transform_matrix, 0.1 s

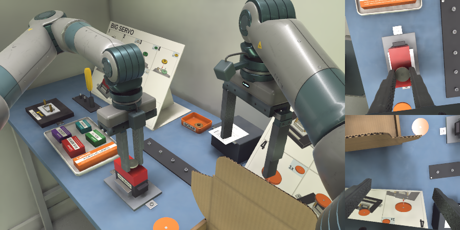R 596 73 199, 0 0 -100, 0 100 0, 128. L 411 262 93, 0 0 -100, 96 27 0, 28. Base. Camera 242 -302 583, 38 76 -52, 90 -45 0
right matrix: -1.000 0.000 -0.003 0.596 0.000 1.000 -0.002 0.073 0.003 -0.002 -1.000 0.199; gripper: 0.128
left matrix: -0.270 0.963 -0.002 0.411 0.963 0.270 0.000 0.262 0.001 -0.002 -1.000 0.093; gripper: 0.028
base: 0.000 0.000 0.000

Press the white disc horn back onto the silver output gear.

right matrix: -1.000 0.000 -0.002 0.595 0.000 1.000 -0.002 0.073 0.002 -0.002 -1.000 0.199
left matrix: -0.270 0.963 0.002 0.412 0.963 0.270 0.001 0.262 0.001 0.002 -1.000 0.095; gripper: 0.000
